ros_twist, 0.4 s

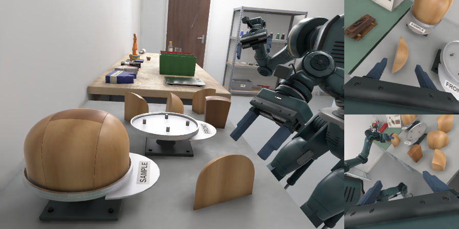R 299 -201 261, 30 77 -56, 77 -54 -34, 110. L 524 350 115, 64 21 -74, 31 -95 0, 76. Base. Camera 744 765 326, -12 -93 -34, -99 10 7

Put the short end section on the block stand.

right_twist: {linear: {x: 0.000, y: 0.000, z: 0.000}, angular: {x: 0.00, y: 0.00, z: 0.00}}
right_gripper: {position: 0.110}
left_twist: {linear: {x: 0.082, y: 0.028, z: -0.099}, angular: {x: 0.00, y: 0.00, z: 0.00}}
left_gripper: {position: 0.076}
cmd_vel: {linear: {x: 0.000, y: 0.000}, angular: {z: 0.000}}
